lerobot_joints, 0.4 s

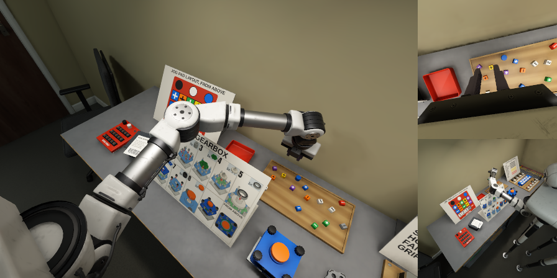R joints -15 101 99 70 92 75 -58, 904 -211 150, 32 0 -95, 2 -100 1, 28. Torso joints 684. Base. Camera 341 -230 727, 53 42 -74, 64 -77 2
{"j1.pos": -15.1, "j2.pos": 101.2, "j3.pos": 98.7, "j4.pos": 70.1, "j5.pos": 92.0, "j6.pos": 75.0, "j7.pos": -57.6, "grip.pos": 25, "t1.pos": 683.7, "forward.pos": 0.0, "left.pos": 0.0, "turn_left.pos": 0.0}

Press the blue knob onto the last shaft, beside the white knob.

{"j1.pos": -4.9, "j2.pos": 97.4, "j3.pos": 100.6, "j4.pos": 58.2, "j5.pos": 93.7, "j6.pos": 73.3, "j7.pos": -55.4, "grip.pos": 25, "t1.pos": 683.7, "forward.pos": -0.2, "left.pos": 0.1, "turn_left.pos": 0.0}
